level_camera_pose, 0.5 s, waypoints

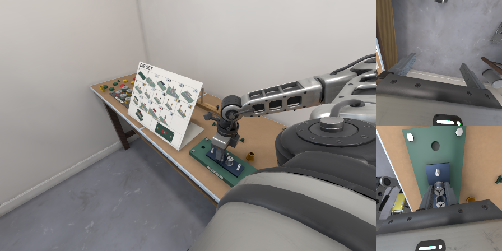R 126 434 344, 0 100 0, 59 0 81, 27. L -424 124 66, 0 100 0, -70 0 -72, 110. Base. Head -46 40. Camera 1268, 0 64 76, 100 0 0
R531608336500600500559500581027 L394531266500600500430500428110 B500500500 E500500

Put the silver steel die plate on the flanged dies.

R532563336500600500559500581027
